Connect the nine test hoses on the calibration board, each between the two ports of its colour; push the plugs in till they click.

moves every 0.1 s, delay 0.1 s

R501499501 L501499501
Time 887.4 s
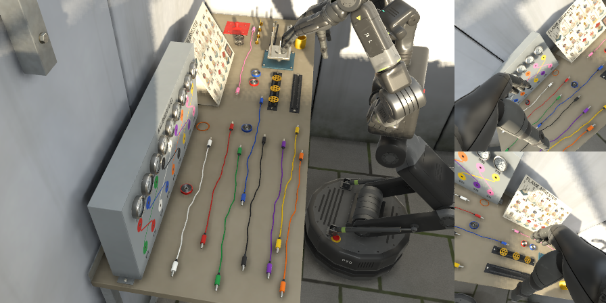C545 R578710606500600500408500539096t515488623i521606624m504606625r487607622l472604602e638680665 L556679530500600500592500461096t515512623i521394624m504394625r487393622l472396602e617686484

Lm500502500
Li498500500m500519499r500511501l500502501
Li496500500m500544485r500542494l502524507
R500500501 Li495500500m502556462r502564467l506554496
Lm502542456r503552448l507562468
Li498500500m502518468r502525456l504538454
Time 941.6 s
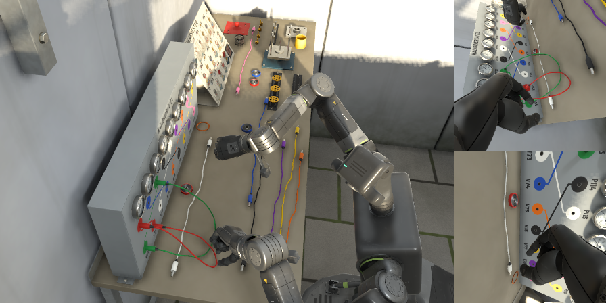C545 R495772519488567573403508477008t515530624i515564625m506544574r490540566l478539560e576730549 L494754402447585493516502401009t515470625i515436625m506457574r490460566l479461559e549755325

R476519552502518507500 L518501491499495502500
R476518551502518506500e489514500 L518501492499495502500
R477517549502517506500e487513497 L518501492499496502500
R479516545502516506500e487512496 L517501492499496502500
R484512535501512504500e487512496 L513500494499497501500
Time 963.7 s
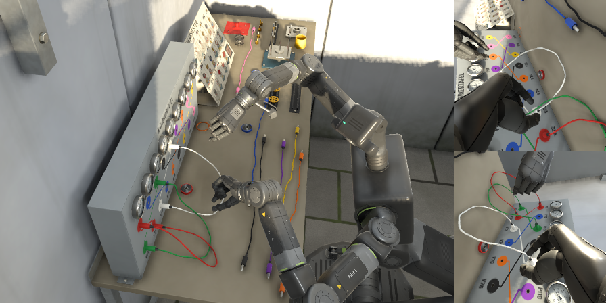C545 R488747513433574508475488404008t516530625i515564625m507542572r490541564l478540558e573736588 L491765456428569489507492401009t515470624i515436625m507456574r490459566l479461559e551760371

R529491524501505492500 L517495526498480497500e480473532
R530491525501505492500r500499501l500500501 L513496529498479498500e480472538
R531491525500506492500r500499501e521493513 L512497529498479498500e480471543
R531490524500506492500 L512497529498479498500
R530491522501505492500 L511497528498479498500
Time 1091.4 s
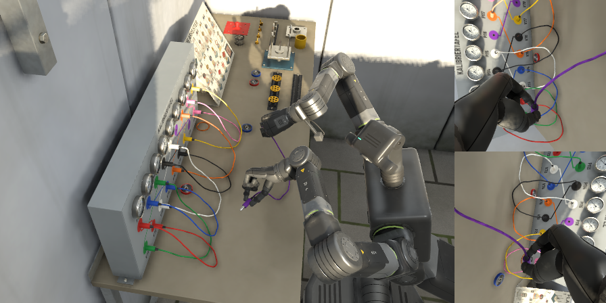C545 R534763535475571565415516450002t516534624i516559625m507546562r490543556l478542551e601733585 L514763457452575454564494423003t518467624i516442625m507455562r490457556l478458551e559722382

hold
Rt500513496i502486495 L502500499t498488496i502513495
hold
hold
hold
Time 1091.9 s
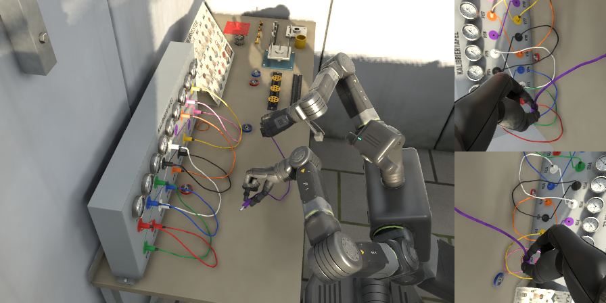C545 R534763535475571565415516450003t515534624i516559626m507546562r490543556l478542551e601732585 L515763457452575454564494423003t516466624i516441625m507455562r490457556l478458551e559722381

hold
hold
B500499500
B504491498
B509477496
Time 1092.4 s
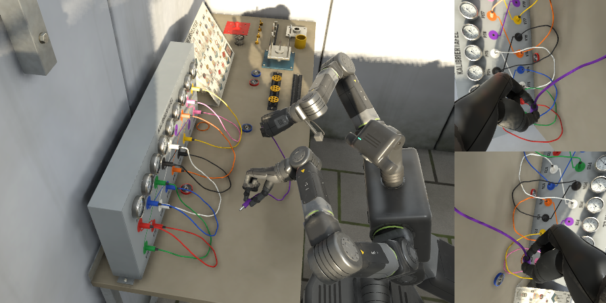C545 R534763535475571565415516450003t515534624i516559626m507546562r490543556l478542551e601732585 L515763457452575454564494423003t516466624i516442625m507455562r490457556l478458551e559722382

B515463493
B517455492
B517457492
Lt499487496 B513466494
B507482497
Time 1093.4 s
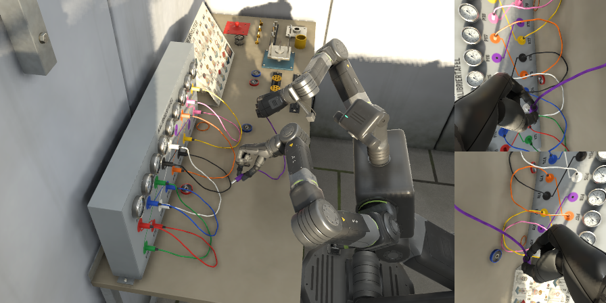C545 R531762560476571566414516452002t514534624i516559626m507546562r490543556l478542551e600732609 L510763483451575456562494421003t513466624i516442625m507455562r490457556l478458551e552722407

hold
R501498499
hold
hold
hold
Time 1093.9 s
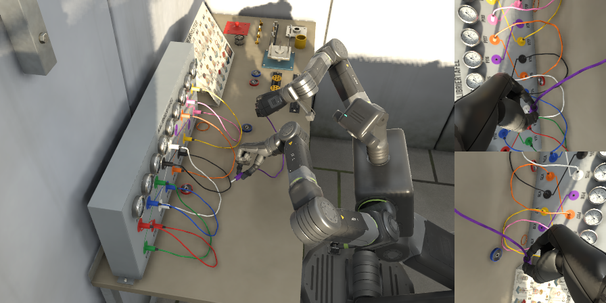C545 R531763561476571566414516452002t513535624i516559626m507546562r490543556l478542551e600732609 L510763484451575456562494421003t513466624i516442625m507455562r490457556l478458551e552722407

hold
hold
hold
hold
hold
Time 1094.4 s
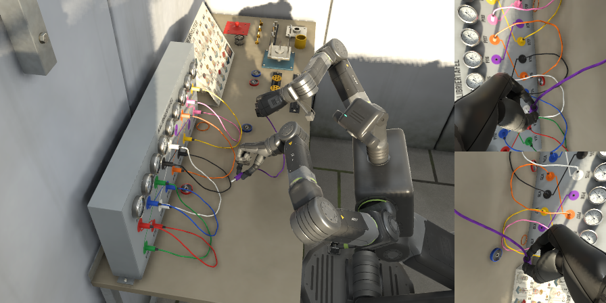C545 R531763561476571566414516452002t513535624i516559626m507546562r490543556l478542551e600732609 L510763484451575456562494421003t513466624i516442625m507455562r490457556l478458551e552722407

R498499497500497500500 L499497503501502501500
R495499495500494501500 L496494508501505501500
R490499491499489502500 L492491517502510502500
R485500488499485502500 L489488523503514502500
R481500486499481502500 L486486528504517503500
R480500485499480502500 L484485529505519504500t503485495i502514495
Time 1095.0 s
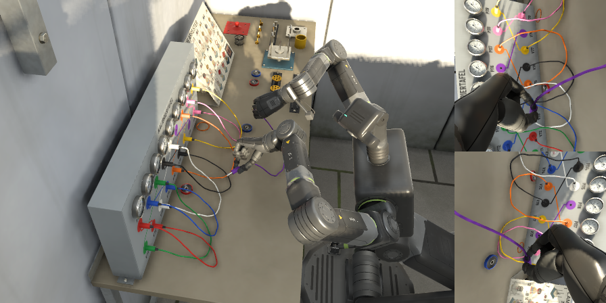C545 R527763558467571562420514441002t513535624i516559626m507546562r490543556l478542551e599735610 L507760490445575463552497415003t513466624i516442625m507455562r490457556l478458551e551724408

R480500484498479503500t503516495i503483494 L484485530505519504500t503483494i503516494
R479500484498479503500t503519493i503481492 L484484530505519504500t504480493i504519493e491509506
R479501485498479503500t504521492i504478491e495511503 L483484530505519504500t504477491i504522491
R477501486499480503500t504524491i505476489 L482485529505519504500t504475490i503524489
R472504490499480504500t504527489i505474488 L481488524505518504500t505473488i502526487
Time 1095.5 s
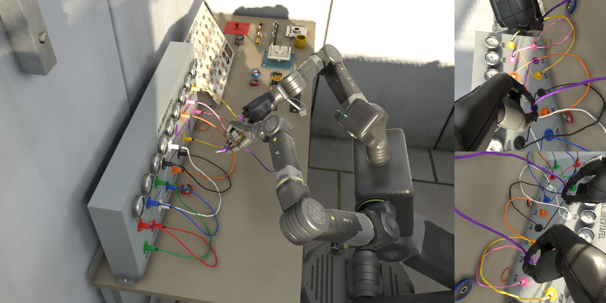C545 R515764550446571545445510417002t513535624i516558625m507546562r490543556l478542551e596741612 L498753506433573488524506403002t513465624i519442626m507455562r490457556l478458551e546728411

R465508494499481504500t505528488i506473487 L478491520504518505500t507473488
R457512500500482504500i505473487 L474495514504517506500
R452515503501484505500 L472498510503516507500
R453518505501486505500e478520493 L471500507503514506500
R457518505501489505500e479516491 L472501507502511505500
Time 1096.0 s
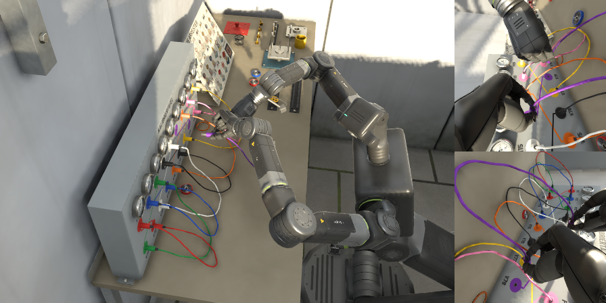C545 R496768548431567526472507404001t513535624i517558626m507546562r490543556l478542551e589749611 L486750517428568513494513401001t511465623i516442625m507455562r490457556l478458551e540737414

R465518506501493503500 L475503508501507503500
R472517507t505525490i503475488 L479504509t508476491i504523490
R481516512500499501500t504516495i502483494 L482505509500501501500t507484495i502515495
R487513519t504513496i501486495 L486504508t507488496i501512496
R493510525 L489502505e497504510
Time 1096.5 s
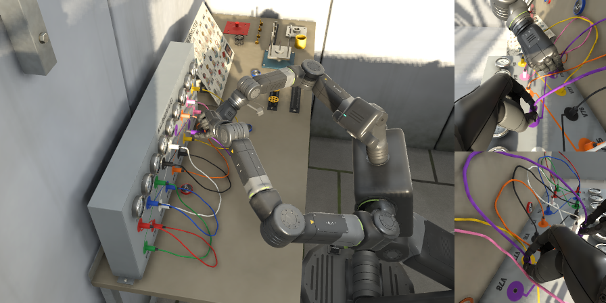C545 R479778551426564518482507402001t512535624i518558626m507546562r490543556l478542551e581756608 L474752521427564522483514403002t513465624i517442626m507455562r490457556l478458551e535744420

R496507526 L492502504t503488496e498503508
R498505521 L494500502e499501506
R499502514 L497500501
R500501507
hold
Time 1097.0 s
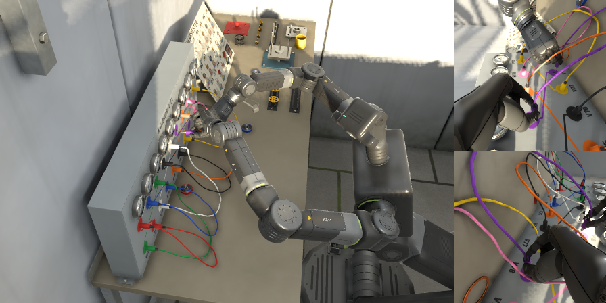C545 R477782562425564518482507402002t512535624i517558626m507546562r490543556l478542551e583761611 L469753524426564522482514403002t517465624i516441626m507455562r490457556l478458551e534745424

Lt499488496i502513495
hold
hold
hold
hold
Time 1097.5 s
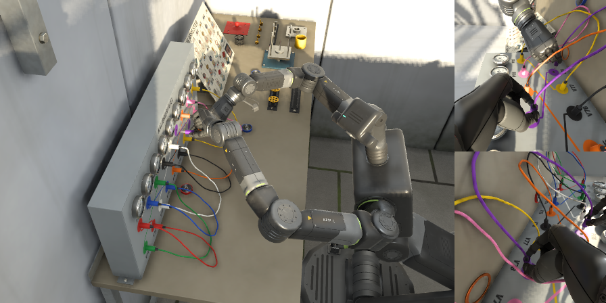C545 R476782563425564518482507402002t512535624i517558626m507546562r490543556l478542551e583761611 L469753524426564522482514403002t515466624i516441626m507455562r490457556l478458551e534745424

R499499499500501500500 L500499500501502500500
R498499499500502500500 L498499500501503500500
R496499498500503500500 L497499500500504500500
R497499498500503500500e497495496 L497498499500504501500
L499497499
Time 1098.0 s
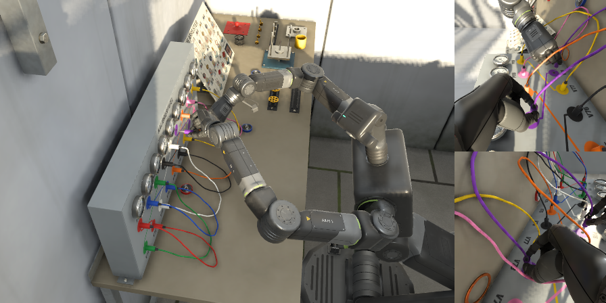C545 R475782563426564520480507402002t512535624i517558626m507546562r490543556l478542551e583760610 L468753524427564525479514403003t515466624i516441626m507455562r490457556l478458551e533746424

hold
R501499499 L501499499
hold
hold
Lt499488496
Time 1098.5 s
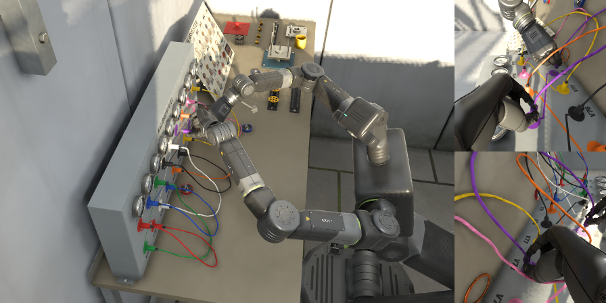C545 R475782563426564521478507403002t512535624i517558626m507546562r490543556l478542551e582759610 L468753524427563527477514404003t515466624i516441626m507455562r490457556l478458551e533747425

hold
R502497499 L502497498
hold
hold
hold
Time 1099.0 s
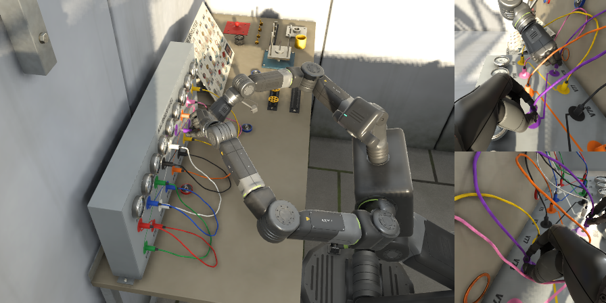C545 R475782563426564521478507403002t512535624i517558626m507546562r490543556l478542551e582759610 L468753524427563527477514404002t513466624i516441625m507455562r490457556l478458551e533747425

L501499500500499499500
L501499500500497498500
R499499499500501501500 L501499500500496498500
R498499500 L499499500499496499500t503487496
R495499500 L496499500
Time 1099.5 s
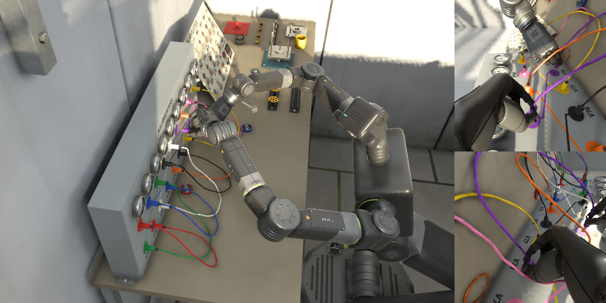C545 R475782563426564521478507403002t512535624i517558626m507546562r490543556l478542551e582759610 L468753524428565524480515403002t512466624i516441625m507455562r490457556l478458551e534746425

R493499500 L494499500
R492499500 L493499500
R493499501 L492500500
R493499502 L492500499
R493499502 L492500499
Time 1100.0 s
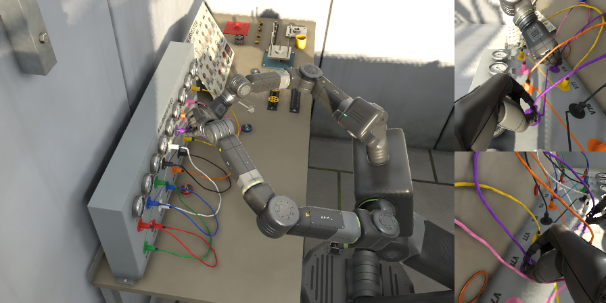C545 R471782564426564522477506403002t513534624i517558626m507546562r490543556l478542551e580760608 L464753525428565522482514403002t513466624i516442625m507455562r490457556l478458551e533746428

R491499502t503517495i502483494 L490500498501499500500t502484495i503515495
R490500502t503520493i502480492 L489501499t501482493i503518493
Rt504523492i503478491 Lt501479492i503520492
R496499502t504525490i505476489 L495501499t502476491i504523490
Rt504528488i505473487 L495500498t502474489i505525488
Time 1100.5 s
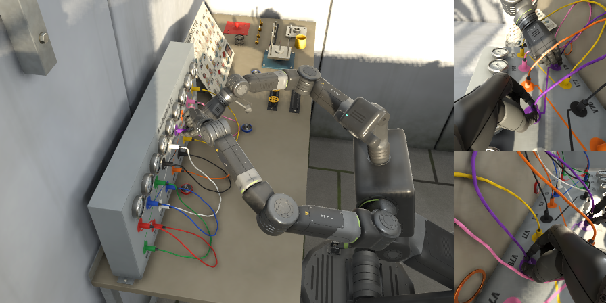C545 R469782564426564521478506403002t514534624i516558626m507546562r490543556l478542551e578760606 L462753525428566523482515403002t514465624i516442625m507455562r490457556l478458551e533747431

Rt504529487i506472486 Lt502473488i505527487
hold
R495500502t505534483i506467482 L494501498t503468484i506531483
R493500503t505536482i507466481 L491501498t504467484i506533482
R490500505 L488502497
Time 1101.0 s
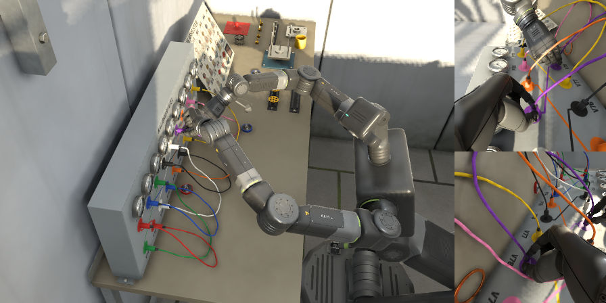C545 R469782564426564521478506403002t515535624i516558625m507546562r490543556l478542551e578760606 L462753525428565523482515403001t515465623i517442625m507455562r490457556l478458551e532747431

R487501506 L485503497
R485502507 L482504496
R484502508 L480504496
R486502508 L480505495
R487502508501501501500 L483505496
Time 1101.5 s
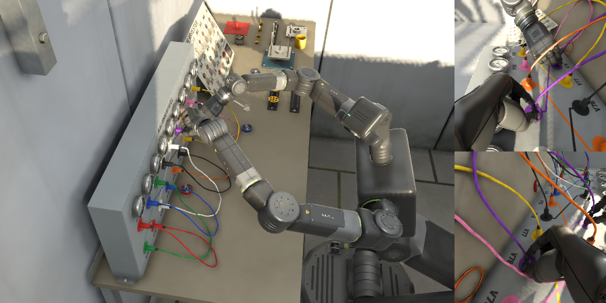C545 R467782565426564521478506403001t515536624i517558625m507546562r490543556l478542551e576761605 L460752525428565524482515403001t517464623i516442625m507455562r490457556l478458551e532749434

R487502507 L484505495
hold
hold
R489502506t503534483m500500501 L486504495t501475489i505527487
R491501505t502523490i504476488m500499503r500499502l500499501 L489503496t500491497i501510497
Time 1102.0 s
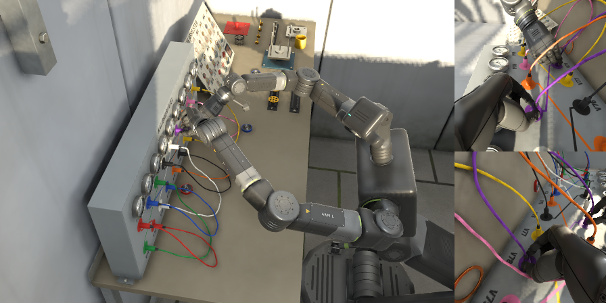C545 R467781565426564521479507403001t516536624i517559626m507546562r490543556l478542551e575762604 L460752525428566524481515403001t518464623i516442625m507455562r490457556l478458551e532749435

R494500503t500500499i500499498m500497505r500499504l501498505 L493502497500499500500t500501500i500499500
R499498501500500501500t499483501i499516500m499499507r500496507 L499500498500500500500i500499500
R507492499t498480501i499519500m499499505r500498508l501499507e509493507 L508497497t499502500i500499500
R520486496500499500500t499479500i499519500r500499505e514490510 L518493495t499502500i500499500e503490484
R535479496t500491500i500507500m500500502r500501503e522488516 L533490490t499506500i499495499m500500502r500501502l500501501e508488473
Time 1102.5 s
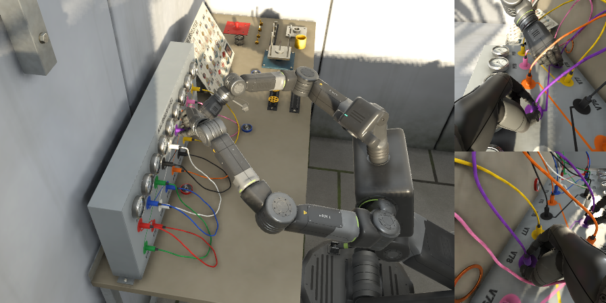C545 R467782565425563520479506402018t515524624i515571625m506544569r490540563l479539556e577761606 L460752525428565524481515403004t518466624i516439626m507455562r490457556l478458551e532748432

R547475497500498500500t500498500i500501500m500500505r500500501l500500501e528490519 L546488485500500501500t498511501i499489499l501503503e509485463
R555476499500498499500t500502500i500498500e532494521 L553492480500499502500t498515501i499485500m500500505r500501505l501503504
R557477501500497499500i500498500m500500503e536494521 L554496479i500489500m499501508r500501503l500500504
R557478502 L553497478t499507500m500502508r500501506l500500503
R556476503 L552496478m500500506
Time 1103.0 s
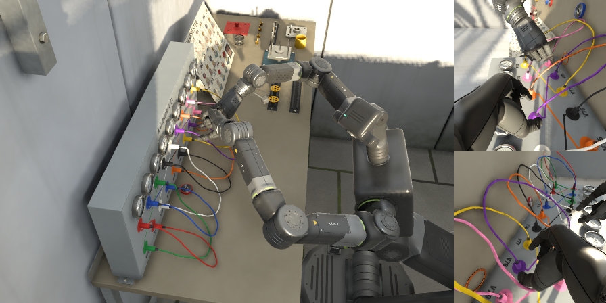C545 R488771564425563519481507402028t515517624i515578625m506543574r490540566l479539559e592756615 L480749518426564523482514403026t516481625i515424625m507456568r490459560l478460555e538741415

R556475502 L553494478m500500503r500501505l501500502
R557473502 L553493477r500500502e519491470
R555474502 L551494478r500500502l501500502e519491474
R551476502 L546494479m500500501e518493476
R540482502 L536497484e513496484
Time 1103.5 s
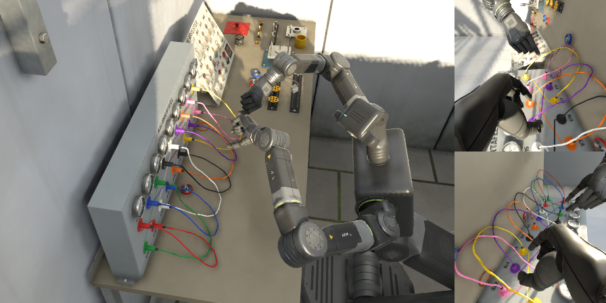C545 R515759565425563518482507402028t515517624i515577625m506543574r490540566l479539559e610755623 L505746507426564523482514403028t515483624i515423625m506457574r490460565l478460558e546737399

R527487501 L524497489l500500501
R513493500 L513499495
hold
Ll500501501
hold
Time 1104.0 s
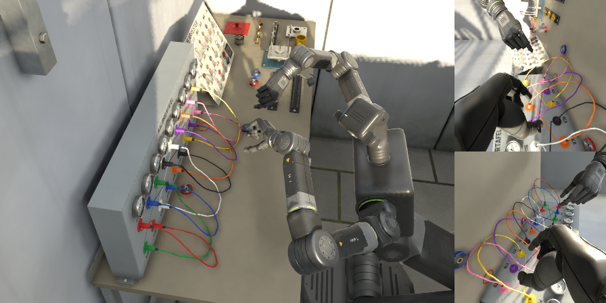C545 R527754566425564518482507402028t515517624i515577625m506543574r490540566l479539559e617756624 L516746503427564523482514403029t515483624i515423625m506456574r490460566l478460559e550736393

hold
hold
Ll501500500
L500500499
hold
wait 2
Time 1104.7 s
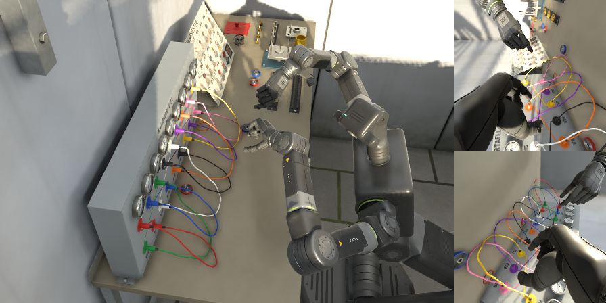C545 R527754566425564518482507402028t515517624i515577625m506543574r490540566l479539559e617756624 L515746503427564523482514403029t515483624i515423625m506456574r490460566l479461560e550736393

hold
hold
hold
hold
hold
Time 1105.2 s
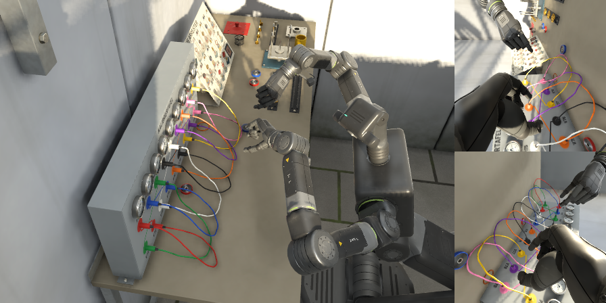C545 R527754566425564518482507402028t515517624i515577625m506543574r490540566l479539559e617756624 L515746503427564523482514403029t515483624i515423625m506456574r490460566l479461560e550736393

hold
hold
hold
hold
hold
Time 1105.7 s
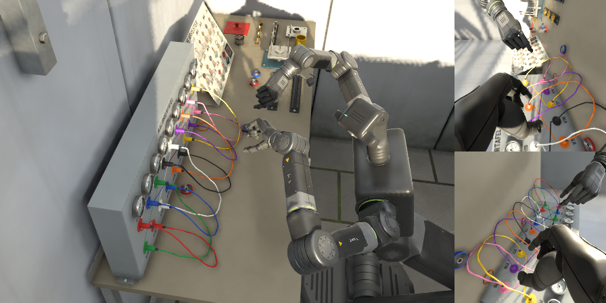C545 R527754566425564518482507402028t515517624i515577625m506543574r490540566l479539559e617756624 L515746503427564523482514403029t515483624i515423625m506456574r490460566l479461560e550736393

done
